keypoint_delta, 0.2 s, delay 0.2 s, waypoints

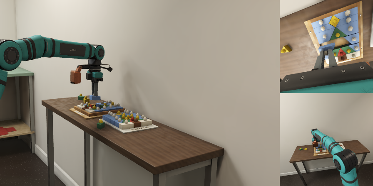R -237 344 1738, 0 100 0, 50 0 -86, 14. Camera 437, 0 19 98, 100 -3 0

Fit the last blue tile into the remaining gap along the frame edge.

R500525500504500494496500506
